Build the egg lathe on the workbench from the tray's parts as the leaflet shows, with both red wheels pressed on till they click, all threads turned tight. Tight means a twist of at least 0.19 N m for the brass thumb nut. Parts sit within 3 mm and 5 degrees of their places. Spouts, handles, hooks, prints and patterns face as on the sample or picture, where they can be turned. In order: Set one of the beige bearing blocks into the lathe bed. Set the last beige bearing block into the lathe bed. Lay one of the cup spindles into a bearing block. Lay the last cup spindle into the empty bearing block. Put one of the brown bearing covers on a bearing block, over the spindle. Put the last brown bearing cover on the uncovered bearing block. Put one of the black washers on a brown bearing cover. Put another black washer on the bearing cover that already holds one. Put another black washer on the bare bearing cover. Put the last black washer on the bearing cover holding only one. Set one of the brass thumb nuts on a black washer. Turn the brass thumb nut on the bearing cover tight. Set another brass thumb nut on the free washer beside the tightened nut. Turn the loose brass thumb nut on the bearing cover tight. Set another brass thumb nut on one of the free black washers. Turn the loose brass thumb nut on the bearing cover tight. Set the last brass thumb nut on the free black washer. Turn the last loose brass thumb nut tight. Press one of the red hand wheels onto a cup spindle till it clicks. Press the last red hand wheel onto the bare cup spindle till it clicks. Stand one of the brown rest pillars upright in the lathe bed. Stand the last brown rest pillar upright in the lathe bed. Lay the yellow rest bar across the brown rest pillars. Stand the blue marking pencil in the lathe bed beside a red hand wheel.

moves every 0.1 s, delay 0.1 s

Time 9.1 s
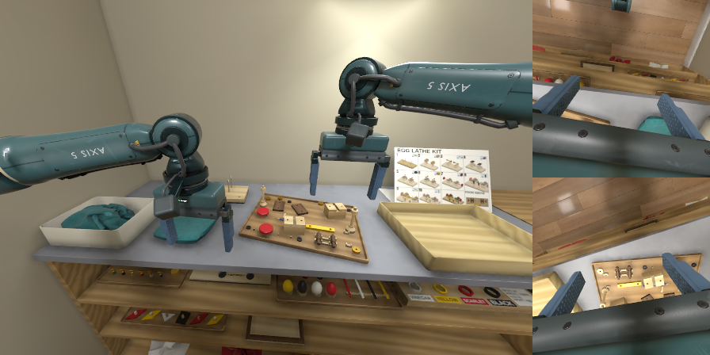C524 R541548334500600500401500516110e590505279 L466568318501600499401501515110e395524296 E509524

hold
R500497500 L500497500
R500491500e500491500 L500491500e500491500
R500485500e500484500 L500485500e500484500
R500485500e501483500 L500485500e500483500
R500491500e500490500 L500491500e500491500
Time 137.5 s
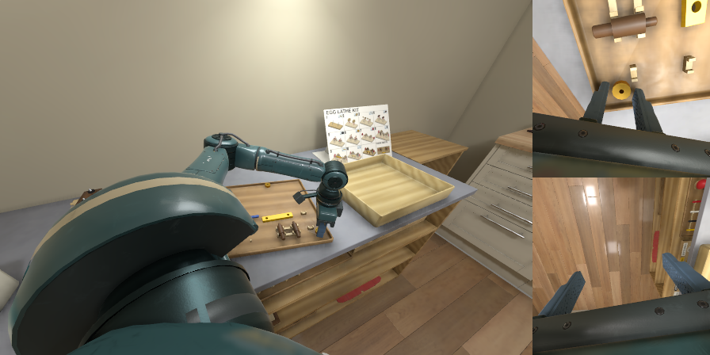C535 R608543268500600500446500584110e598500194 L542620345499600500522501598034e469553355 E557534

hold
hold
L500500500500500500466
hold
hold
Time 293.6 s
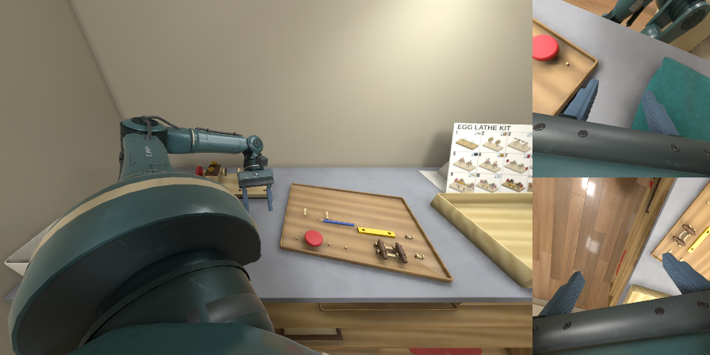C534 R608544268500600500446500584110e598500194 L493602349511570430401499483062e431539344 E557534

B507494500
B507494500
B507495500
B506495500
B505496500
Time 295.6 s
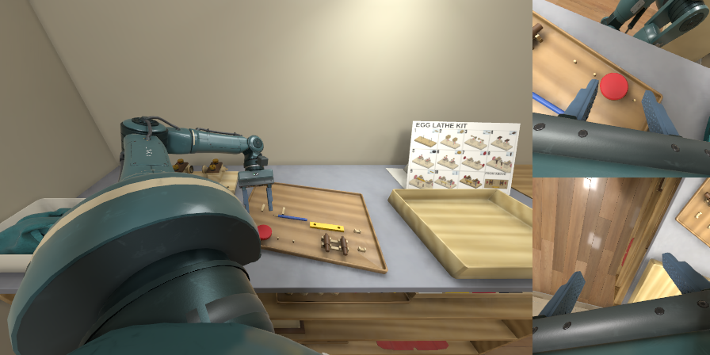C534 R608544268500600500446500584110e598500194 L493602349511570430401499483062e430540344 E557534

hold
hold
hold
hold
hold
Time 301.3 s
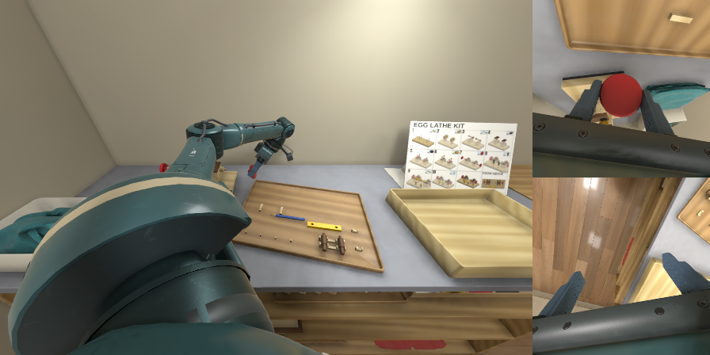C535 R608544268500600500446500584110e598500194 L482600402442581492483478404054e461545355 E557534

L466503534531489510500
L464507532525492507500
L464514526514496504500
L468518516505499502500e492502498
L476518507
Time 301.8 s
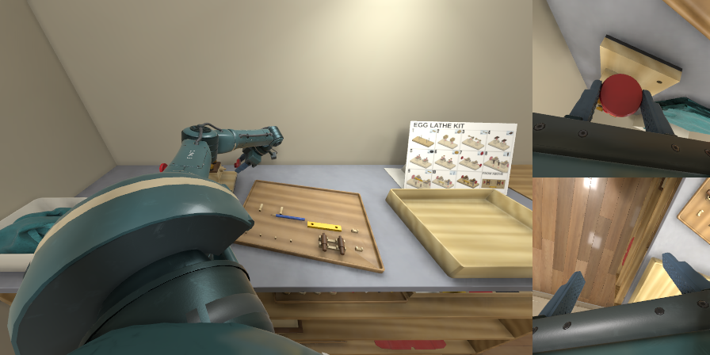C535 R608544268500600500446500584110e598500194 L464603418429568516500522403054e457548354 E557534

L486513501
L494507499500500499500
hold
hold
L500499500
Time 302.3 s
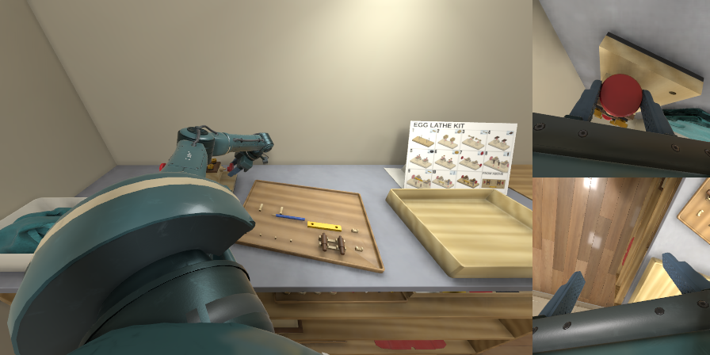C535 R608543268500600500446500584110e598500194 L457608420429568517500524403054e454548353 E557534

L498499500
L496499500
L495499500
L494500500
L494500500
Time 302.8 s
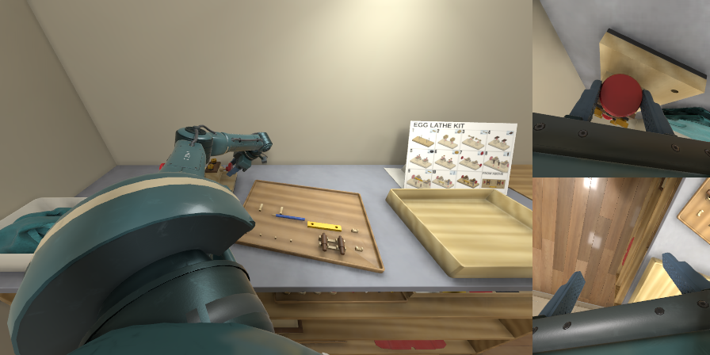C535 R608543268500600500446500584110e598500194 L456608420429568516500523403054e453548353 E557534

L494500500
L494500500
L494500500
L494500500
L494500500
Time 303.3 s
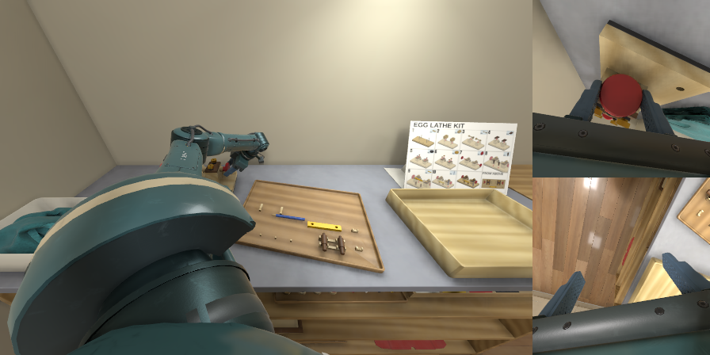C535 R608543268500600500446500584110e598500194 L452608420429568516500524403054e451548353 E557534

L496500500
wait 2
L496500500
L494500500
L493500500
L492500500
hold
L492500500
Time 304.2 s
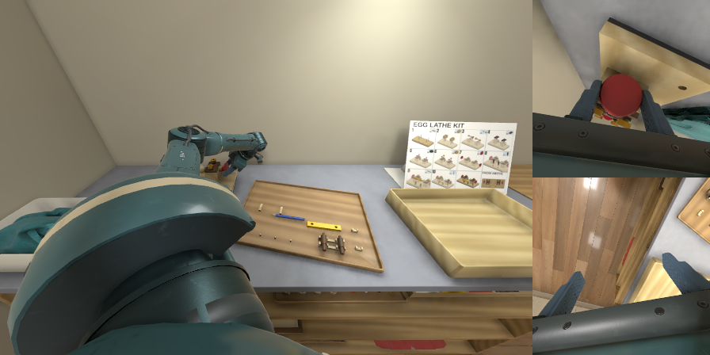C535 R608544268500600500446500584110e598500194 L451608420430569517500523403054e449547352 E557534

hold
hold
L490500500
L489500500
L488500500
L487500500
L487500500
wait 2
L496500500
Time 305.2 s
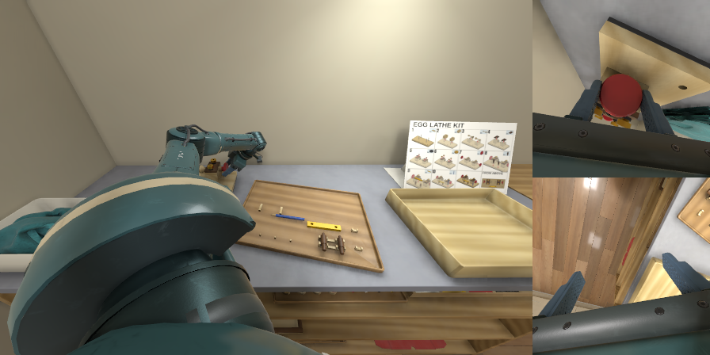C535 R608544268500600500446500584110e598500194 L451608420430569517499523403054e448547352 E557534

L503499500
L505499500
L506499500
hold
L502499500
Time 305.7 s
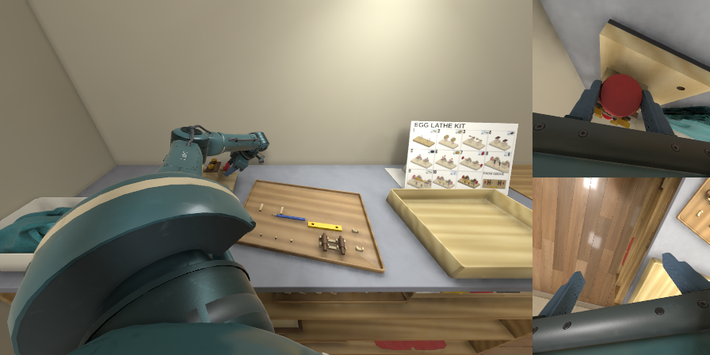C535 R608543268500600500446500584110e598500194 L453608420429568516500523403054e451548352 E557534

L501499500
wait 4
L502499500
hold
hold
L499499500
L497499500
hold
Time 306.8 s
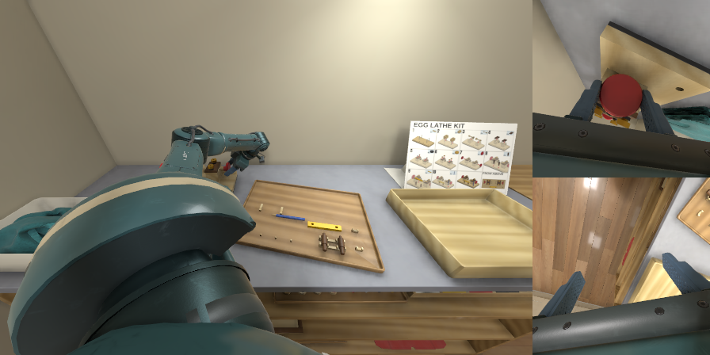C535 R608543268500600500446500584110e598500194 L453608420429568516500523403054e451548353 E557534

L497499499
hold
hold
L500499500
L500499500500500501518
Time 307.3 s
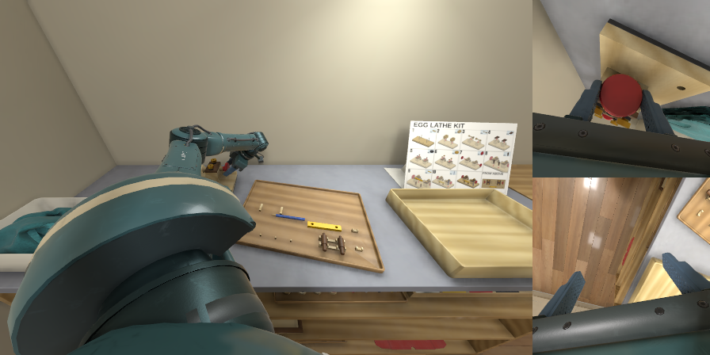C535 R608543268500600500446500584110e598500194 L452607420429569516500523403054e450548352 E557534

hold
hold
hold
hold
hold
L509492498
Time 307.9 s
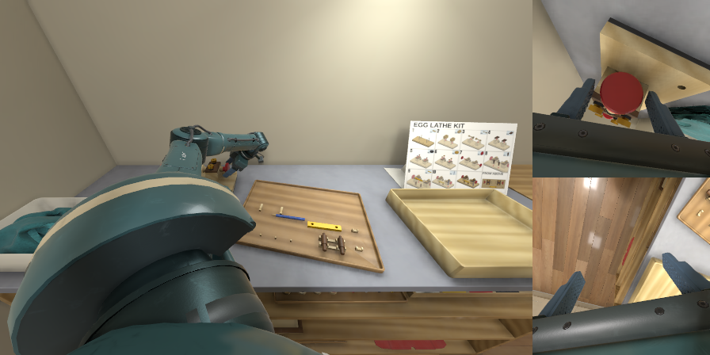C535 R608543268500600500446500584110e598500194 L452607420429568517500523403072e450548352 E557534

L518484494
L528482483496501500500
L532484472491503500500
L533490464481507499500
L530496460472510498460e506494502
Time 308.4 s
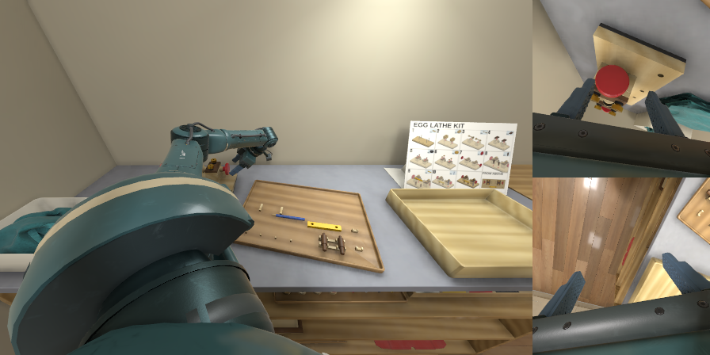C535 R608543268500600500446500584110e598500194 L463601413429569514498518402072e451546353 E557534

L527500460468512497500
Re500500499 L526500460467513495500e511491503
Re500500501 L525501461466513493500e511486503
L526500462467513491500e513485502
L527501464469514490500e514488502
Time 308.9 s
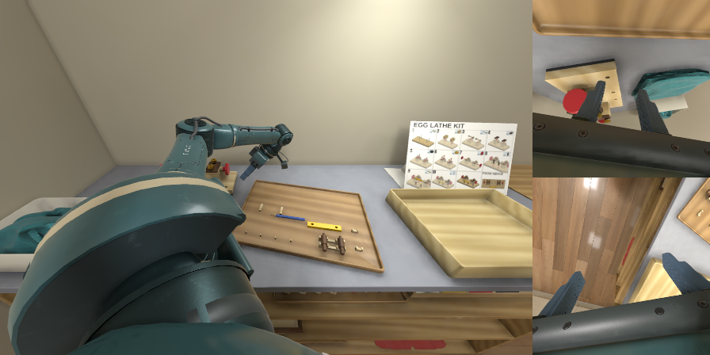C535 R608544268500600500446500584110e598500194 L478600393435575488475465410040e456542354 E557534

L529501465469514488500e515490502
L531500467470513486500e515495502
L533499469471513484500e515500502
L534500470472513482500e516501502
L536500473473513481500
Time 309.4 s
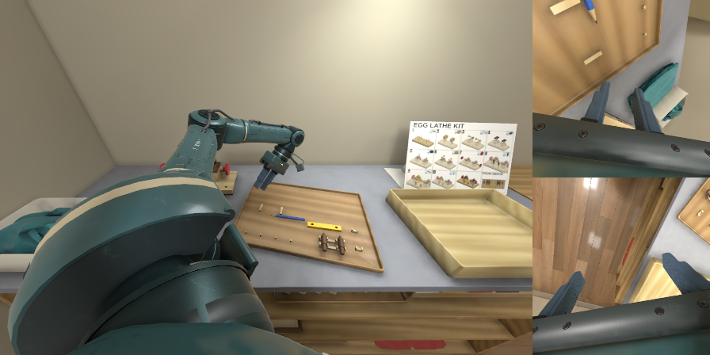C534 R608544268500600500446500584110e598500194 L493600375446575461444434450032e463538355 E557534

L538500475474513480500
L538500477475512478500
L540499479476512476500
L541499482478511475500
L541499483479511474500
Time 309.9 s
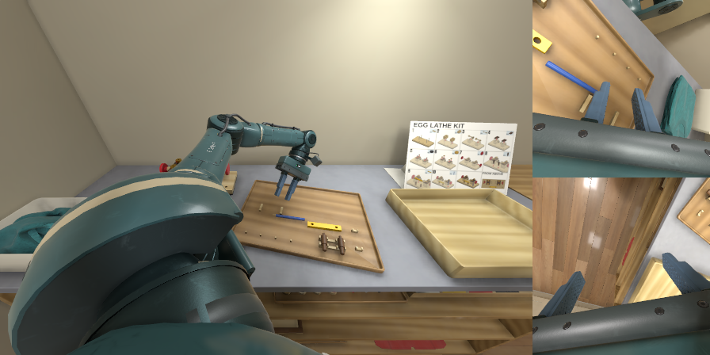C535 R608544268500600500446500584110e598500194 L513599362463568437414449496032e474542356 E557534

L542500483480510474500
L547502481483508475500
L550505478487506479500e534512493
L542511476493503487500e529509494
L530518476
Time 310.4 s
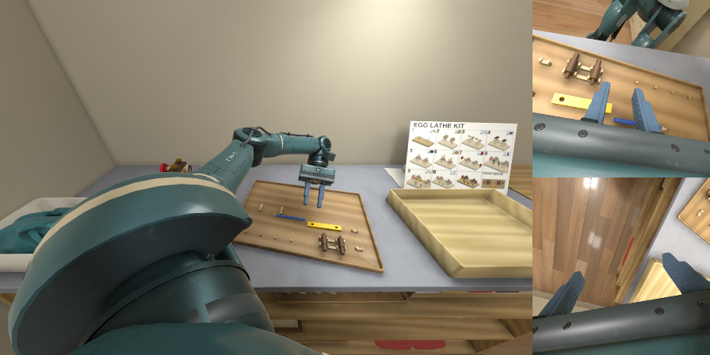C535 R608544268500600500446500584110e598500194 L538600352480557420402495521032e490549354 E557534

L513521480
L502518484500500500500
L498511492
hold
hold
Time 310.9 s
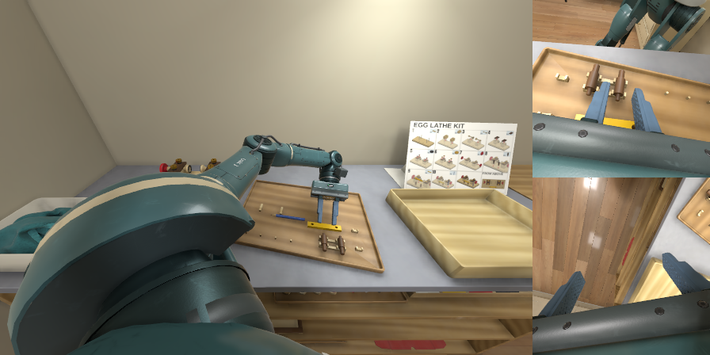C535 R608544268500600500446500584110e598500194 L545609342481556419402500522032e493553352 E557534

hold
hold
L499505495
L497511489
L496515485
L496516485
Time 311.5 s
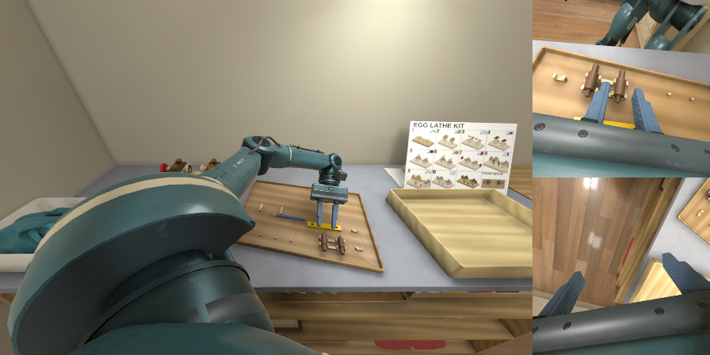C535 R608544268500600500446500584110e598500194 L544611340481556419402499522032e492554353 E557534

L497515487
L498512489
L498507492
L499504496
L500502499
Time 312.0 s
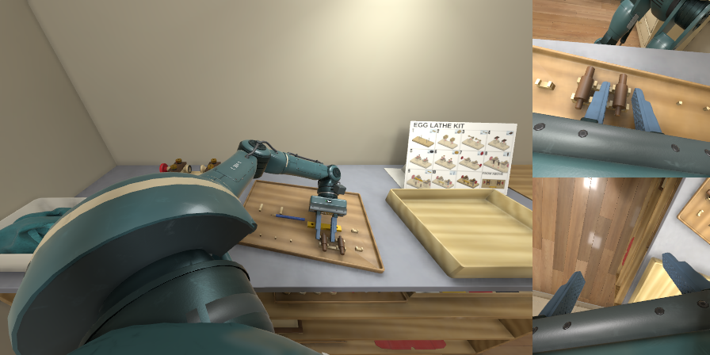C535 R608544268500600500446500584110e598500194 L543618334482556419402499522032e489556353 E557534

hold
L500500500
L500500500500500500468
hold
hold
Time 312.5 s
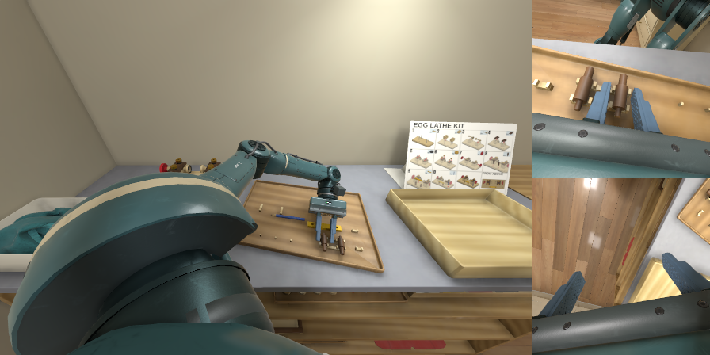C535 R608544268500600500446500584110e598500194 L543618333482556419402500522025e489557353 E557534

hold
hold
hold
L500497500
L500494500
L500488500
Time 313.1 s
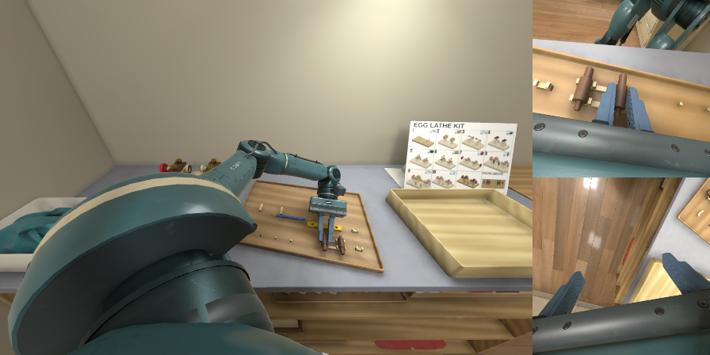C535 R608544268500600500446500584110e598500194 L543618333482556419402499522016e489557353 E557534

L500482500
L500479500e497488503
L500481500
L500487500
L500494500
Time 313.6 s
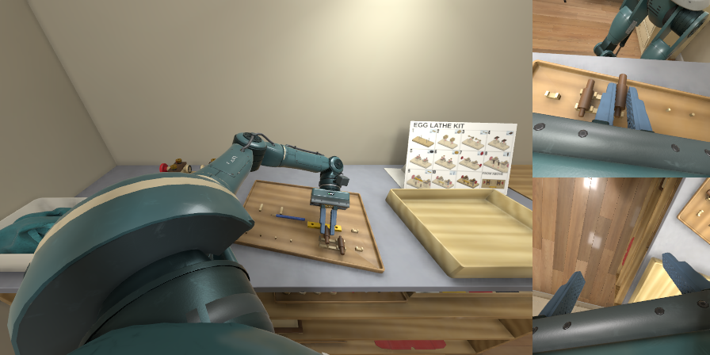C534 R608544268500600500446500584110e598500194 L543609333482557420402500522016e487552354 E557534

hold
hold
L499489500
L496478502
L481475508501500500500
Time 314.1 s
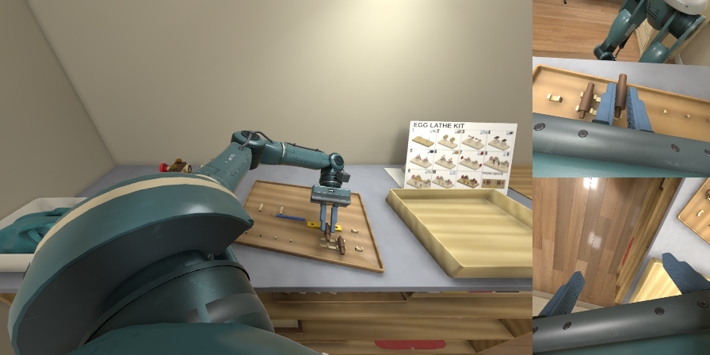C535 R608544268500600500446500584110e598500194 L542605333482556419402500522016e486551354 E557534

L464480515502500499500
L452487522507500497500
L447493525512501495500
L445498527517501493500
L445500528520501492500
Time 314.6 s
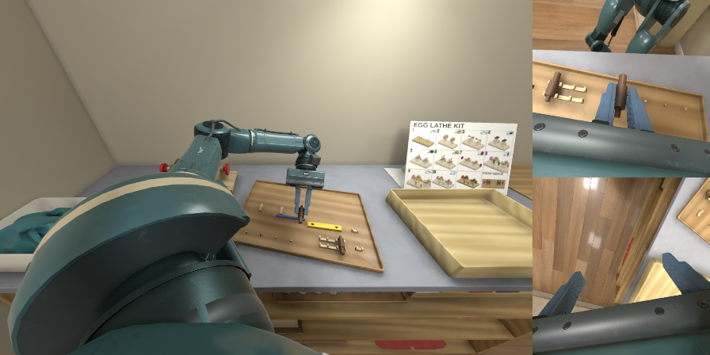C535 R608544268500600500446500584110e598500194 L521597343485568428403502523016e465545355 E557534

L445501528522501492500
L445501528523501492500
L446501528523502492500
L445501529523502493500e446505465
L445501530523502493500e451509461
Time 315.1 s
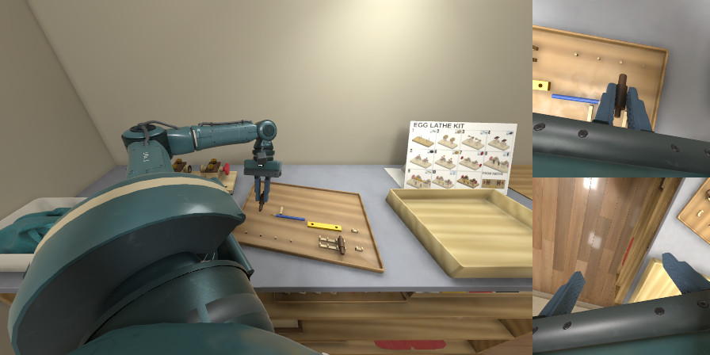C535 R608544268500600500446500584110e598500194 L492598358496592462404507527016e431543344 E557534

L446500530522501493500e454511457
L446500529522501493500e459511454
L446501529523502494500e464511452
L446501529524502494500e469512450
L445500529524501495500e475513451
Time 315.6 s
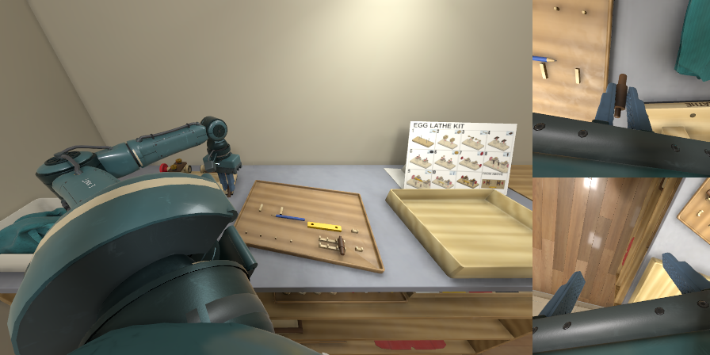C534 R608544268500600500446500584110e598500194 L463598374509600503406507533016e408549321 E557534

L445499530524501495500e481516453
L445499530523502495500e487518458
L445499529522502495500e492520463
L444500528520501496500e497521472
L444503527515500497500e500516485
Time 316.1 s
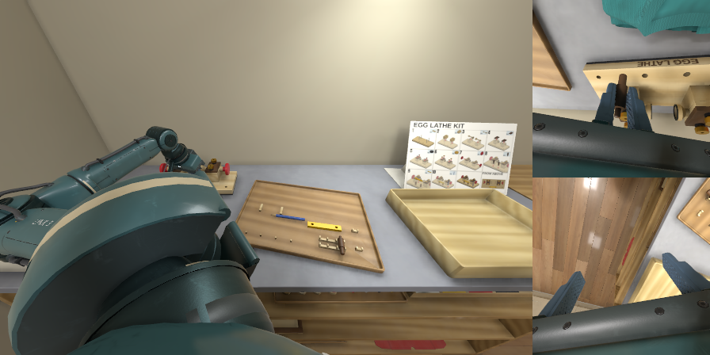C535 R608544268500600500446500584110e598500194 L434598389519589542407502538016e399558297 E557534

L446507525508500499500e503512499
L453512521504500500500e504508508
L464517516
L481521508
L494521503
